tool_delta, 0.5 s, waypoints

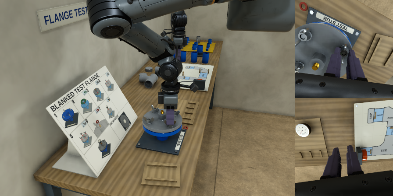R 161 422 1307, 0 100 0, 22 0 98, 17. L 75 504 795, 0 100 0, -8 0 -100, 17. Base. Camera 636, -1 45 89, 100 3 0

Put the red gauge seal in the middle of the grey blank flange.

R500500500 L516469462500500483517 B500500500
